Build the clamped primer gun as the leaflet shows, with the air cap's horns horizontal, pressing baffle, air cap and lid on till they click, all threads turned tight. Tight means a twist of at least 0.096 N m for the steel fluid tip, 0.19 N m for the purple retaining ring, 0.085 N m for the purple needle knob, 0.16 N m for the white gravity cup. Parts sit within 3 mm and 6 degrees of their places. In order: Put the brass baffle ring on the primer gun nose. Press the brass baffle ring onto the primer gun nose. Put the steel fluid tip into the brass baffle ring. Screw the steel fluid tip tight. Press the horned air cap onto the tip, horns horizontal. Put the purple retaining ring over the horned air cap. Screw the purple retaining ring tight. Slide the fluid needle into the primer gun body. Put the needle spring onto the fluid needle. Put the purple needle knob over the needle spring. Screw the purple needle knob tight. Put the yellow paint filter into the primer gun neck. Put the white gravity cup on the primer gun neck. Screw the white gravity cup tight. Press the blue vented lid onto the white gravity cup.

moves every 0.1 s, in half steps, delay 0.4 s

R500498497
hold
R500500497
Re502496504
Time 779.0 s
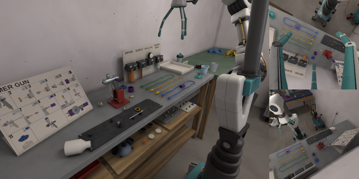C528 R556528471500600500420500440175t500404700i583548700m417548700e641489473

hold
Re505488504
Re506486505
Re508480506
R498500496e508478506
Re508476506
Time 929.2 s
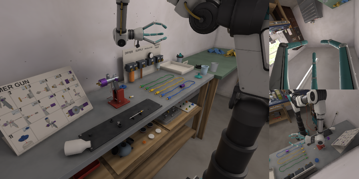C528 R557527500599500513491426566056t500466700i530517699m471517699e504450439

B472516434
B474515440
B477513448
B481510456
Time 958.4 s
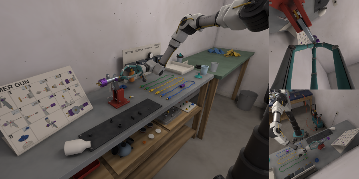C528 R475588462427500432535415462007t500491699i508505699m490505700e583515490

Rt500494500i504503500m496503500
Rt500494500i504503500m497502500
hold
Ri502501500
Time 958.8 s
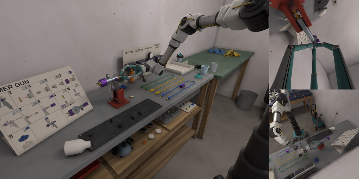C528 R475588462427500432535415462011t500489699i510506699m488506700e583515490

hold
hold
R525498514499502494500t500495500i505502500m495503499
R548498529497502488500t500494500i505503500
R581502541492506467500m496503500
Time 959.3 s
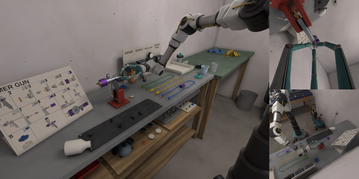C528 R475588462427500432535415462021t500483699i515509699m485508700e583515491

R606508545488510446500
R625512547484514425500
R635514550482516414500
R641516552481520408500e562388507
R643518553481526408500
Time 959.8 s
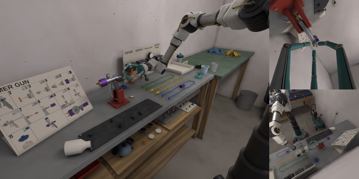C528 R482589467426506433525410463032t500477699i519512699m481511699e588507493

R643518553483534410500
R644518551486540412500
R643518550489546412500
R641520549492550414500
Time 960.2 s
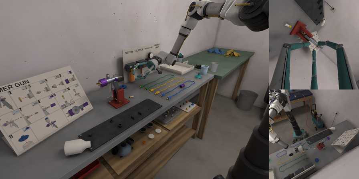C528 R504594475429535438478406472033t500477699i520512699m480512700e599487495

R638520549494556418500
R638522549498560423500
R638522549501564426500
R638522549506568429500
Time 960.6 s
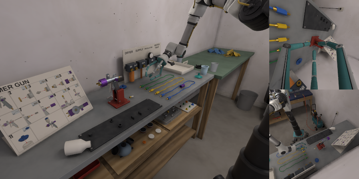C528 R527600485441563450432428489033t500477699i520512699m480512700e604469492

R637524548511572433500
R635524547515574436500
R632524544518572443500
R624524541521568448500
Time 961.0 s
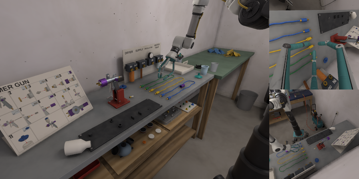C528 R551605495459584466409463518033t500477699i520512699m480512700e600457486

R611522536521562456500
R594522531519554462500
R569528522513540472500
R543534513509524482500
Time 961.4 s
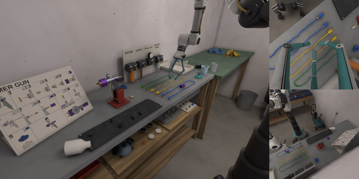C528 R573610504480597485415491552033t500477699i520512699m480512700e596452482

R522528504
hold
R505504496503502500500
R502500494
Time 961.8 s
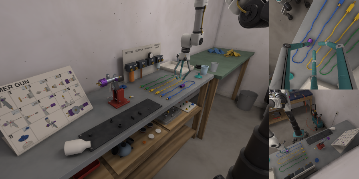C528 R589615510498600498433500574033t500477699i520512699m480512700e595454483

hold
hold
hold
hold
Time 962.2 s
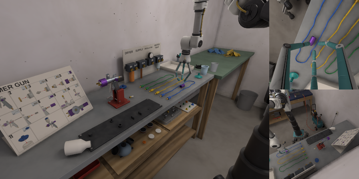C528 R590618511500600500435500576033t500477699i520512699m480512700e597456484

hold
hold
R502500494
hold
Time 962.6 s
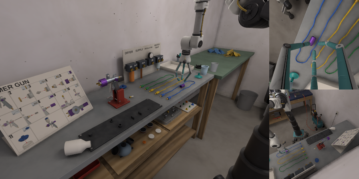C528 R590618511500600500435500576033t500477699i520512699m480512700e598456484

hold
hold
Rt500495501i498498501m503498501
R501498496
Rt500496500i497498500m503498500
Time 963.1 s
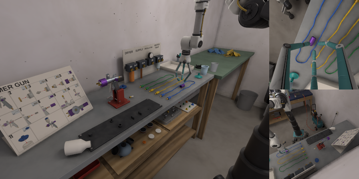C528 R590618511500600500435500576033t500477699i520512699m480512700e598456485

Rt500497499i496498499m504497499
Rt500497499i496498499
Rt500495500i497498500
Rt500495500
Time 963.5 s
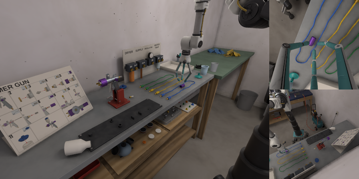C528 R590618511500600500435500576032t500472700i518510700m483510700e598456485

Rt500495500
Rt500495500
hold
hold
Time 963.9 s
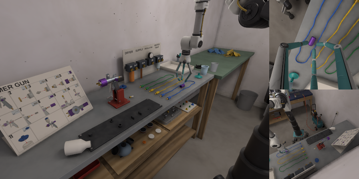C528 R590618511500600500435500576030t500467699i514508699m486508699e598456485

hold
R501508496
R500516497
R500526497500498500500
R501532498
R501534498
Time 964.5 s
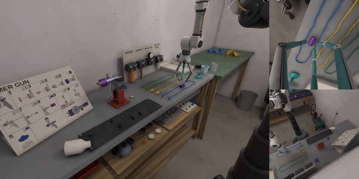C528 R590618511500600500435500576033t500463699i514508699m486508699e598456485

R501534498
R502532497
R501528496
R502524494
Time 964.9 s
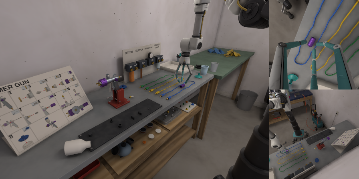C528 R590622511500600500435500576033t500463699i514508699m486508699e600460487

R502520494
hold
hold
hold
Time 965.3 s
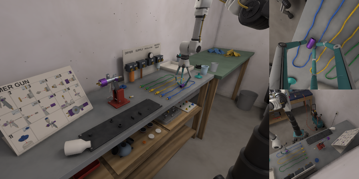C528 R590627512500600500435500576033t500463699i514508699m486508699e604465490

hold
Rt500507500
Rt500506501
Rt500506501
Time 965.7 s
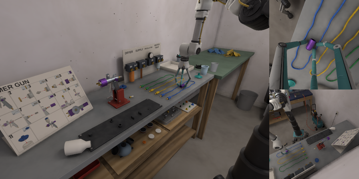C528 R590629512500600500435500576033t500463699i514508699m486508699e606467491

Rt500506500
Rt500507500
Rt500507500
Rt500507500m501500500
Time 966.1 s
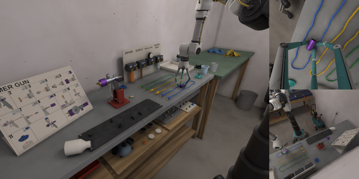C528 R590629512500600500435500576029t500469700i514508699m486508699e606467491

Rt500508499i499499500m501499500
Rt500510498m501498500
Rt500511498i498497500m501496500
Rt500512497i498494499m502494499
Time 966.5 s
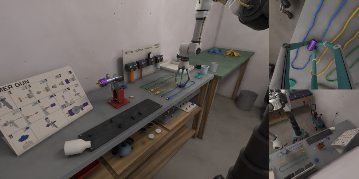C528 R590629512500600500435500576026t500474701i514509700m486509700e606467491

Ri498492498m502491499
Rt500512497i498490497m503489498
hold
R502486494
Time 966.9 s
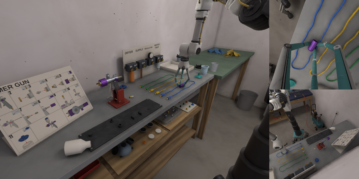C528 R590629511500600500435500576025t500478700i513510700m486510700e606467491

R499462494
R478442486502500501500
R444438471503500502500
R408442456505498504500
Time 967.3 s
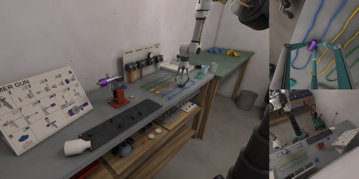C528 R590629512500600500435500576024t500477701i513509699m486509700e605466491

R383448446506498505500
R369450441508498506500
R363452439507498508500
R363452439507498508500e457484480
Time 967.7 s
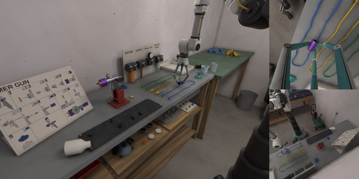C528 R583620509499600501435499576024t500477701i513509699m486509700e600458486

R363452439507500508500e454488481
R361452438507500508500
R360452440507500508500
R362452441507498508500
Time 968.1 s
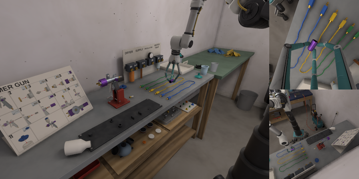C528 R561612500496600505434493575024t500477701i513509699m486509700e596453483

R360450440507498508500
R362450441507498508500
R360450440507498508500e462532504
R362450441507498508500e458540506
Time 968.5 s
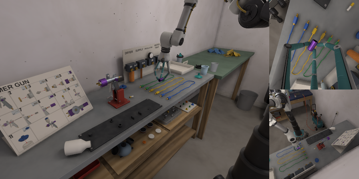C528 R538605491492599509434488574024t500477701i513509699m486509700e590452480

R361450442507498510500e451550505
R365452443506500509500e451552505
R371454445506500509500e446554502
R383456449507500508500e444548495
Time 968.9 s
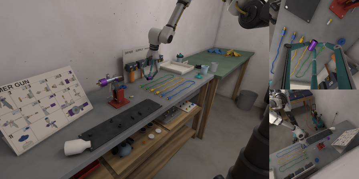C528 R515598482488599513434483573024t500477701i513509699m486509700e584456480

R398460456505498506500e444538488
R417468460504498505500
R438478466
R458486473
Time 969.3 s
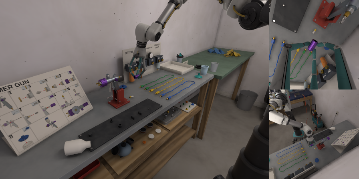C528 R493591474485597516434478572024t500477701i513509699m486509700e576463480

R474492481500500503500
R487494488
hold
hold
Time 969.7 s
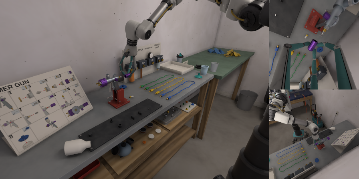C528 R481587468483597518434475571024t500477701i513509699m486509700e569465477

hold
hold
hold
hold
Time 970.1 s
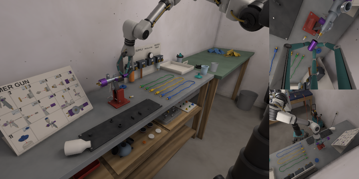C528 R479587467482597518434475571024t500477701i513509699m486509700e567466476

hold
hold
R504496498
R506494499
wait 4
R503496500501500498500
R501494498502500497500
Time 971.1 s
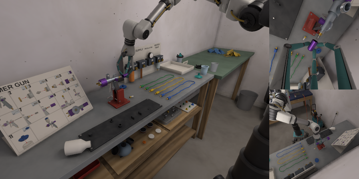C528 R479586467482597518434475571024t500477701i513509699m486509700e568465476

R497494498504502495500
R495492494505502496500
R494494491
R493494490
R493496490501500498500
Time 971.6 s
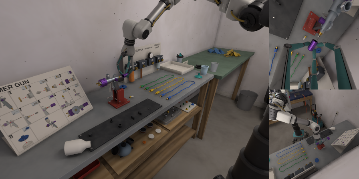C528 R479586467483597519434475571024t500477701i513509699m486509700e566465475

R493496490
R491496488
R494496488
R494498488
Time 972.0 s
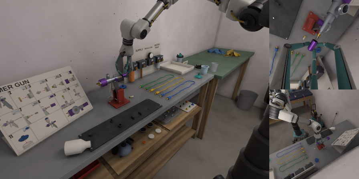C528 R478586466485597521434475571024t500477701i513509699m486509700e564464473

R493496490
R491496488
R491496488
R491496488
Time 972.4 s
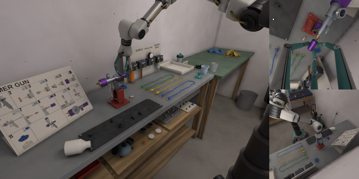C528 R476586465485597521434475571024t500477701i513509699m486509700e562464471

R492496487
R494498488
R494498488
R493496490
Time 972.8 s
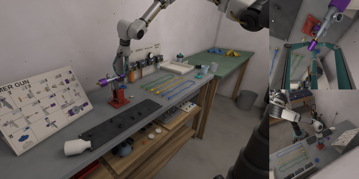C528 R474586463485597521434475571024t500477701i513509699m486509700e560464470

R493496490
R496496492
hold
hold
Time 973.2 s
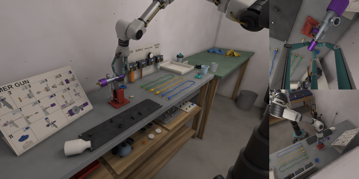C528 R472586462485597521434475571024t500477701i513509699m486509700e558464468

hold
Rt500494500i506503500m494503500
Rt500495499i505503499m495503499
Ri505503499
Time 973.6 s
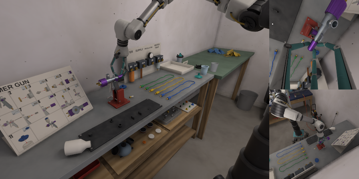C528 R471586461485597521434475571024t500477701i513509699m486509700e557464467

Rt500494500i505503500m494503500
Rt500493500i503501501m497501500
Rt500493500
hold
hold
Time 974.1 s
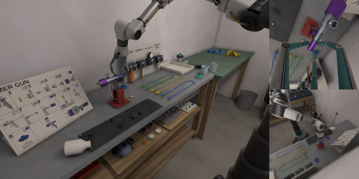C528 R471586461485597521434475571036t500471700i519512698m481512699e557464467

hold
R509474492t500504500i501500500
R515452486500494503500t500509500
R520448487500472507500t500503499i498498499m503498499
R524462495499444514500t500507498i490494497m509494497e577508563
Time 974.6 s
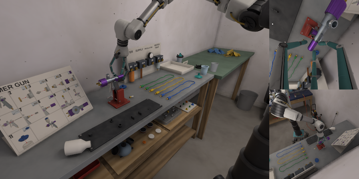C528 R471586461485597521434475571044t500464700i521513699m479513700e557464467

R524484505497420520500t500504500i501500500m499500500e599530582
R521500508498406526500t500506499i497498499m503498499e605544584
R520510510498398529500t500501501i506503502m494504502e600538570
R518514509503396532500e584518548
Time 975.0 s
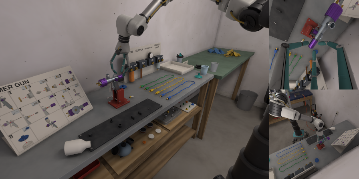C528 R473579459480596518427473562035t500470699i518511698m482510698e564462472

R516514509509398537500
R517514510515402544500
R518512513519406547500
R521514516521408551500
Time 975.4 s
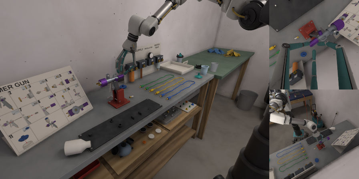C528 R474580460460592501410461518035t500475699i520511699m480512699e580466484

R522514514523414552500
R522518511525420554500
R520518507524430551500e552580534
R516516505524440551500e542576527
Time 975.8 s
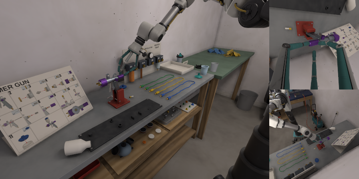C528 R475581462443580482427440467037t500475700i521512699m479513700e590468488

R512514504524450548500e527560518
R511512506526452555500e513554512
R511516508530448563500
R512518511537444573500
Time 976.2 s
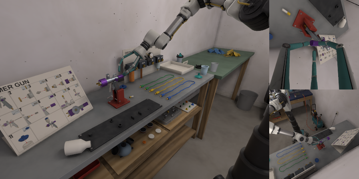C528 R477583463433565465466431436037t500475700i521512699m479513700e600480494

R512520514543444580500
R513518512543450585500
R513518510545458589500
R513518510543464590500
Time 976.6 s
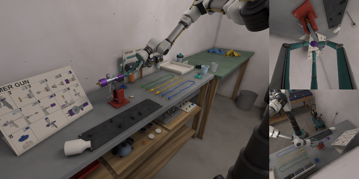C528 R477584463426548453509438422037t500475700i521512699m479513700e601488496

R510516510541470589500
R505514506537474580500
R500510500531478571500
R488506489523484555500
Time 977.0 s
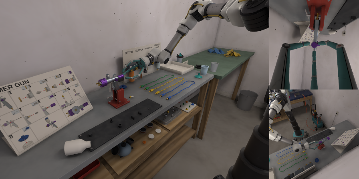C528 R479586465422523442552472419037t500475700i521512699m479513700e595498495

R476502475
R473498472
R481496478
hold
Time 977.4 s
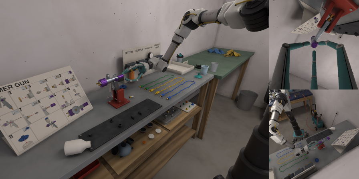C528 R479587465425503434566511426037t500475700i521512699m479513700e585510492

hold
hold
hold
R504496498495500496500t500506500i495497500m505497500
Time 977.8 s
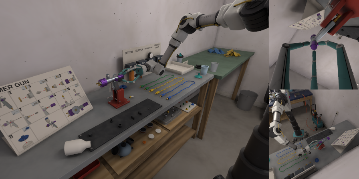C528 R475588462426500433566517427037t500475700i521512699m479513700e582514490

R504496498488500489500t500511500i490495500m510494500
R504496498472500474500t500504500i499499500m502499500
R504496498454500458500t500506498i492495497m508495497
R502496497431500438500t500512495i484491493m516490493
R502496497413500422500t500520492i474486489m525485489
R504496498401500413500t500520493
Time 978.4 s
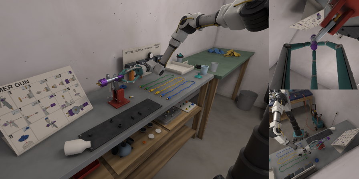C528 R475588462426500433567512427023t500482700i515509700m485509700e583513490

R504498498395500406500m523485490
R504496498394500405500t500518494
R504496498392500404500
R504496498392500404500
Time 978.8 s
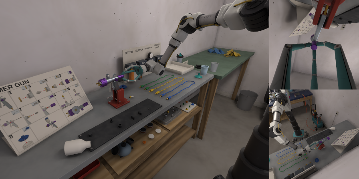C528 R475587462426500433562462432019t500484698i514507698m487509698e583513491

R504496498392500404500
R504496498394500405500
R504496498394500405500
R504496498394500405500
